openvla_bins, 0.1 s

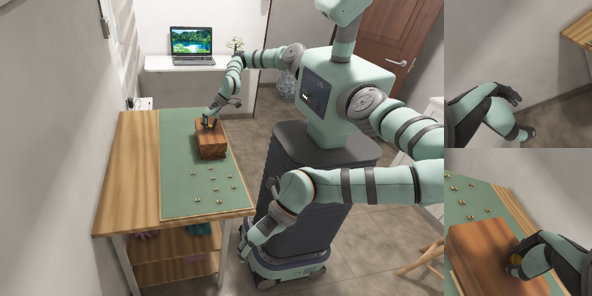R -53 -93 1086, -5 80 60, -89 24 -39, 12, tips 14 25 105, 20 50 106, 5 50 105. L 77 248 591, -6 79 61, 79 -33 51, 50, tips 12 -8 104, 20 -70 105, 5 -70 105. Base. Camera 695, 6 -80 -60

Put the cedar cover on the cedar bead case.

128 128 128 128 128 128 2 128 128 128 128 128 128 128 128 128 128 128 128 128 128 128 161 128 128 128 128 128 128 128 128 128 128 128 128
